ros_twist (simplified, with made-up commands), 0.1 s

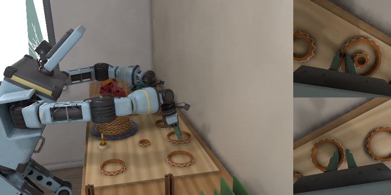R 734 -231 55, 32 -8 -94, -23 -97 1, 24. L 725 248 28, 25 7 -97, 25 -97 0, 17. Base. Camera 410 -1366 652, 14 94 -32, 99 -16 -4

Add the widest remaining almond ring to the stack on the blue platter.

right_twist: {linear: {x: 0.000, y: 0.000, z: 0.000}, angular: {x: 0.00, y: 0.00, z: 0.00}}
right_gripper: {position: 0.024}
left_twist: {linear: {x: 0.000, y: 0.002, z: 0.050}, angular: {x: 0.00, y: 0.00, z: 0.00}}
left_gripper: {position: 0.013}
cmd_vel: {linear: {x: 0.000, y: 0.000}, angular: {z: 0.00}}
